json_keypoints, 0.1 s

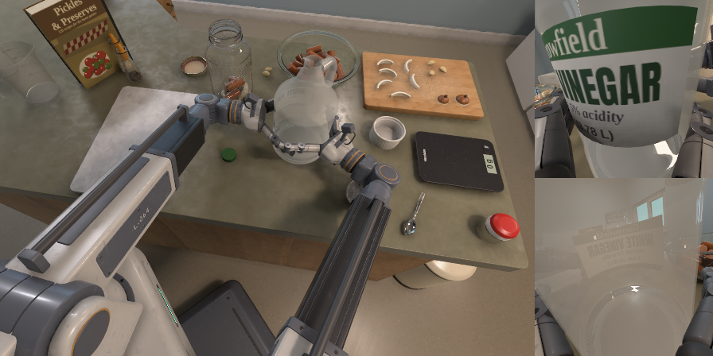R 626 313 99, -16 99 0, 97 16 -16, 126, tips 0 -101 127, 12 100 130, -12 105 127. L 624 328 93, 70 -71 0, -70 -69 -15, 126, tips 0 91 136, 12 -70 147, -12 -65 148. Camera 277 -5 667, 28 37 -88, 81 -59 1
{"right": {"points": [645.9, 195.1, 99.1, 554.9, 301.6, 110.4, 697.2, 325.3, 87.3], "thumb": [0.0, -100.7, 127.3], "index": [11.5, 100.3, 130.1], "middle": [-11.5, 104.9, 126.7]}, "left": {"points": [539.4, 413.3, 93.0, 572.4, 277.2, 82.2, 675.0, 378.7, 104.7], "thumb": [0.0, 90.6, 136.3], "index": [11.5, -69.5, 147.3], "middle": [-11.5, -65.4, 148.4]}}

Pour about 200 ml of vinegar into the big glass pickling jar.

{"right": {"points": [645.2, 197.6, 98.9, 553.7, 303.6, 110.5, 695.7, 328.2, 87.3], "thumb": [0.0, -74.7, 145.3], "index": [11.5, 72.3, 146.1], "middle": [-11.5, 94.9, 134.7]}, "left": {"points": [540.3, 410.9, 91.8, 572.5, 274.9, 80.9, 675.2, 374.7, 103.4], "thumb": [0.0, 73.7, 145.6], "index": [11.5, -37.5, 152.3], "middle": [-11.5, -33.5, 151.5]}}
